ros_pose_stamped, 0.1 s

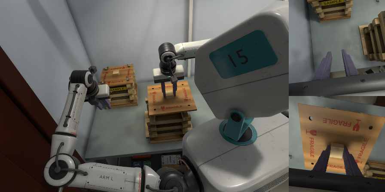R 451 33 258, 18 -8 -98, 35 94 -1, 37. L 519 348 269, 36 -14 -92, -35 -94 0, 31. Base. Camera -154 321 846, 73 -19 -66, -37 -92 -14
right_pose: {position: {x: 0.4507, y: 0.0327, z: 0.2578}, orientation: {x: 0.177, y: 0.979, z: -0.025, w: 0.097}}
right_gripper: {position: 0.0375}
left_pose: {position: {x: 0.5185, y: 0.3476, z: 0.2693}, orientation: {x: 0.965, y: -0.172, z: 0.193, w: 0.037}}
left_gripper: {position: 0.0310}
base: {forward: 0.0000, left: 0.0000, turn_left: 0.000}

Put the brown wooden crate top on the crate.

right_pose: {position: {x: 0.4576, y: 0.0508, z: 0.2538}, orientation: {x: 0.176, y: 0.979, z: -0.023, w: 0.101}}
right_gripper: {position: 0.0000}
left_pose: {position: {x: 0.5182, y: 0.3473, z: 0.2697}, orientation: {x: 0.965, y: -0.172, z: 0.194, w: 0.037}}
base: {forward: 0.0000, left: -0.0001, turn_left: 0.000}
